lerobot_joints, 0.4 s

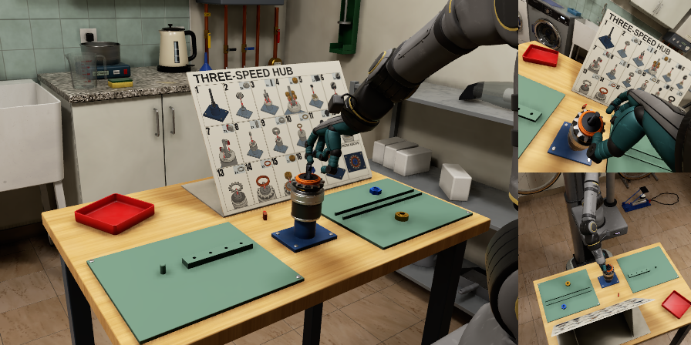R joints -35 5 -57 116 42 33 -31, 486 -78 127, 4 29 -96, 97 -24 -3, 25, tips 13 14 90, 13 65 92, 5 36 62. Torso joints 530. Base. Camera -108 461 422, 76 -54 -36, -57 -82 3
{"j1.pos": -34.7, "j2.pos": 4.7, "j3.pos": -57.2, "j4.pos": 116.1, "j5.pos": 41.9, "j6.pos": 33.4, "j7.pos": -31.5, "grip.pos": 30, "thumb_x.pos": 13.1, "thumb_y.pos": 13.7, "thumb_z.pos": 90.3, "index_x.pos": 13.2, "index_y.pos": 65.2, "index_z.pos": 91.7, "middle_x.pos": 5.3, "middle_y.pos": 36.5, "middle_z.pos": 62.3, "t1.pos": 530.4, "forward.pos": 0.0, "left.pos": 0.0, "turn_left.pos": 0.0}

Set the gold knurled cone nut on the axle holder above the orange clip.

{"j1.pos": -33.9, "j2.pos": 4.9, "j3.pos": -57.3, "j4.pos": 115.9, "j5.pos": 42.5, "j6.pos": 34.0, "j7.pos": -32.6, "grip.pos": 31, "thumb_x.pos": 13.0, "thumb_y.pos": 13.4, "thumb_z.pos": 90.2, "index_x.pos": 13.0, "index_y.pos": 65.5, "index_z.pos": 91.7, "middle_x.pos": 5.3, "middle_y.pos": 37.2, "middle_z.pos": 62.4, "t1.pos": 530.4, "forward.pos": -0.2, "left.pos": 0.2, "turn_left.pos": 0.0}
